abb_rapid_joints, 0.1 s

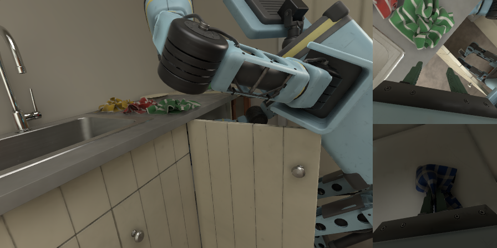R joints 83 -8 -36 36 -6 -45 41, 749 -63 551, 67 -1 -74, -1 -100 0, 8. L joints 154 63 -81 108 -62 103 172, 447 287 1036, 12 -23 -97, -88 -47 0, 61. Torso joints 256. Base. Camera 57 819 1064, 57 -78 -26, -82 -56 -12
T_ROB_R: MoveAbsJ [82.5,-8.0,-35.8,36.3,-5.8,-45.1,40.7], vmax, fine, tool0;
T_ROB_R: g_MoveTo 8.2;
T_ROB_L: MoveAbsJ [154.5,62.6,-80.7,108.2,-61.6,102.8,172.1], vmax, fine, tool0;
T_ROB_L: g_MoveTo 60.8;
Set_torso [255.9];
Set_base [0.0,0.0,0.0];

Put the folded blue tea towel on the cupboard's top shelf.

T_ROB_R: MoveAbsJ [83.4,-8.6,-35.7,33.9,-5.8,-44.1,40.8], vmax, fine, tool0;
T_ROB_R: g_MoveTo 5.3;
T_ROB_L: MoveAbsJ [154.7,62.6,-80.7,108.3,-61.6,102.8,172.1], vmax, fine, tool0;
Set_base [0.2,0.1,0.0];
